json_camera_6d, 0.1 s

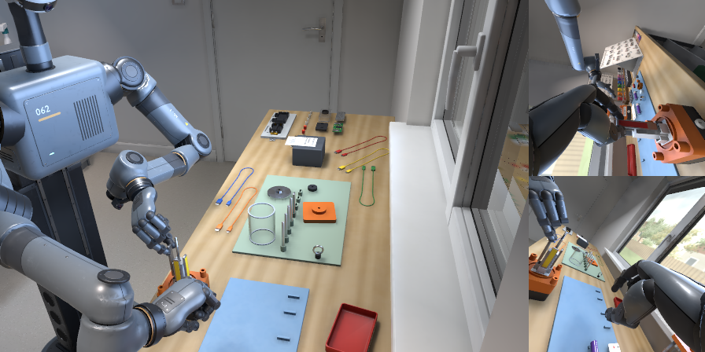R -116 252 818, 33 55 76, 54 -78 33, 18, tips 17 23 123, 26 70 125, 6 44 75, -13 40 67. L -215 156 1000, 68 72 12, 8 -24 97, 1, tips 17 -34 123, 25 -58 125, 6 -45 63, -14 -43 57. Base. Camera 797, -3 -87 -49
{"right": {"position": [-0.116, 0.252, 0.818], "rotation": [-0.776, -0.297, 0.556, 0.535, -0.778, 0.330], "gripper": 0.018, "thumb": [0.017, 0.023, 0.123], "index": [0.026, 0.070, 0.125], "middle": [0.006, 0.044, 0.075], "ring": [-0.013, 0.040, 0.067]}, "left": {"position": [-0.215, 0.156, 1.000], "rotation": [-0.727, 0.651, 0.219, 0.080, -0.236, 0.968], "gripper": 0.001, "thumb": [0.017, -0.034, 0.123], "index": [0.025, -0.058, 0.125], "middle": [0.006, -0.045, 0.063], "ring": [-0.014, -0.043, 0.057]}, "base": [0.000, 0.000, 0.000]}

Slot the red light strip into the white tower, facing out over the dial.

{"right": {"position": [-0.116, 0.252, 0.818], "rotation": [-0.776, -0.297, 0.557, 0.535, -0.777, 0.331], "gripper": 0.018, "thumb": [0.017, 0.023, 0.123], "index": [0.026, 0.070, 0.125], "middle": [0.006, 0.044, 0.076], "ring": [-0.013, 0.040, 0.067]}, "left": {"position": [-0.213, 0.160, 1.002], "rotation": [-0.728, 0.651, 0.218, 0.079, -0.236, 0.969], "gripper": 0.001, "thumb": [0.020, -0.045, 0.120], "index": [0.024, -0.047, 0.121], "middle": [0.006, -0.045, 0.063], "ring": [-0.013, -0.043, 0.057]}, "base": [0.000, 0.000, 0.000]}
